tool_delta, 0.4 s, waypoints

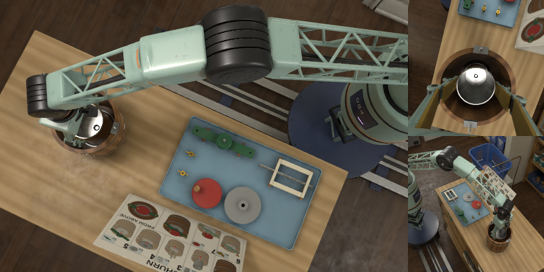R -348 1330 236, 1 100 1, -28 1 -96, 108. Base. Camera 1506, 1 99 14, 100 -1 0

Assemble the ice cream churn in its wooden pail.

R500500508500500500490 B500500500
